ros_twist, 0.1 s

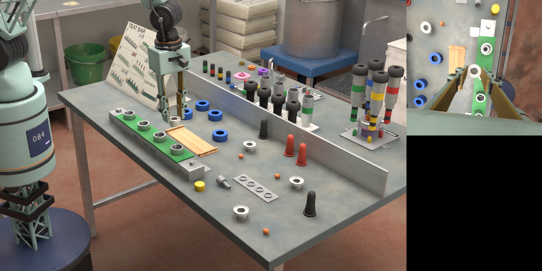R 678 79 158, 4 1 -100, -54 -84 -2, 43. Base. Camera 1433 -1360 939, -36 80 -47, 91 41 0

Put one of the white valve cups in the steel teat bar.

twist: {linear: {x: -0.133, y: -0.051, z: -0.068}, angular: {x: 0.01, y: 0.03, z: -0.08}}
gripper: {position: 0.040}
cmd_vel: {linear: {x: 0.000, y: 0.000}, angular: {z: 0.00}}
